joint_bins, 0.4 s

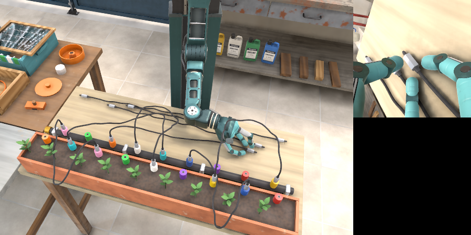R joints 4 6 71 93 -74 76, 472 187 22, 27 71 -65, -23 -61 -76, 29, tips 0 -23 152, 20 12 152, -19 11 152. Torso joints 715. Base. Camera 1106 -78 982, -63 0 -78, 0 100 0

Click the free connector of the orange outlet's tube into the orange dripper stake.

107 102 156 147 194 122 51 128 128 128 128 128 128 128 128 128 128 128 128 128
